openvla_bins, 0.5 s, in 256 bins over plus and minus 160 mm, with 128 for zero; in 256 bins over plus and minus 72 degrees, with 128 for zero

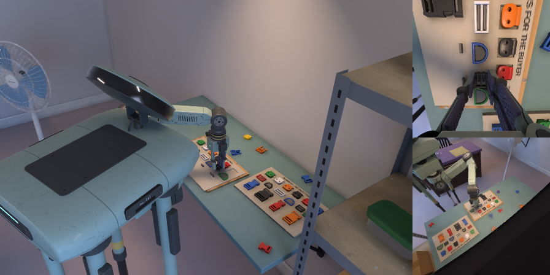R 51 120 1621, 0 83 56, 84 -30 45, 25. Base. Camera 1042, 0 -83 -55

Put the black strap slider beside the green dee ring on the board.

128 136 134 128 128 128 3 128 128 128
